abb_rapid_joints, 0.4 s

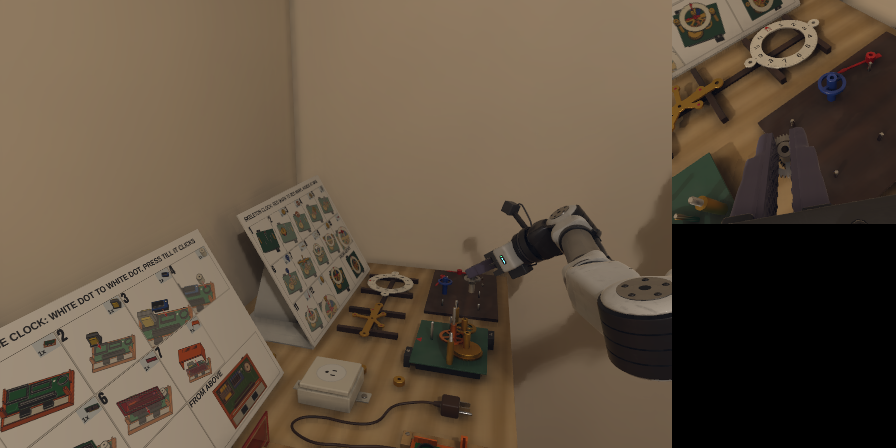R joints -51 76 100 131 -23 -70 107, 747 -154 917, 76 -23 -60, -29 -96 0, 10. Torso joints 665. Base. Camera 570 791 1305, 45 -84 -29, -88 -47 -2
MoveAbsJ [-51.1,76.1,100.4,130.8,-23.1,-70.1,107.5], vmax, fine, tool0;
g_MoveTo 10.4;
Set_torso [665.2];
Set_base [0.0,0.0,0.0];

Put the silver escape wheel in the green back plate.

MoveAbsJ [-60.8,79.9,96.2,133.0,-28.7,-71.6,107.4], vmax, fine, tool0;
g_MoveTo 0.7;
